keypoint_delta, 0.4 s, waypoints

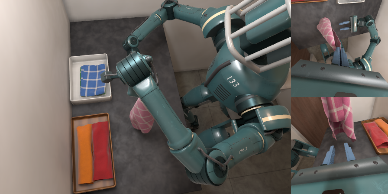R 37 904 458, 26 38 -89, -96 2 -28, 31. L 35 614 335, 17 92 36, 15 -38 91, 2. Camera 1063, 5 91 42, 100 -6 0

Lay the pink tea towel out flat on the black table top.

R507510471516487506519486498 L500500500499501496500498504
